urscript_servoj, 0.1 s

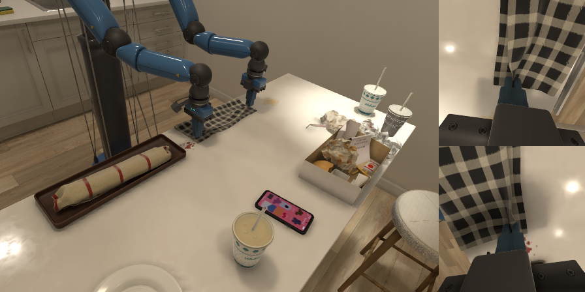R joints -20 36 56 0 -91 -71, 606 -22 946, 0 0 -100, 100 2 0, 3. L joints 9 27 72 0 -99 -98, 592 292 955, 0 0 -100, -100 -2 0, 3. Torso joints 808. Base. Camera 1208 -597 1560, -51 59 -63, 71 70 9
servoj([-0.3534, 0.6212, 0.9750, -0.0003, -1.5944, -1.2330]) # right
rq_move(248) # right
servoj([0.1484, 0.4685, 1.2595, 0.0003, -1.7230, -1.7024]) # left
rq_move(248) # left
set_torso([0.808])
set_base([0.000, 0.000, 0.0000])

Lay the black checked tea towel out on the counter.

servoj([-0.3520, 0.6159, 0.9876, -0.0001, -1.6023, -1.2342]) # right
rq_move(245) # right
servoj([0.1534, 0.4456, 1.3155, 0.0000, -1.7580, -1.7072]) # left
rq_move(245) # left
set_base([0.000, 0.000, -0.0003])
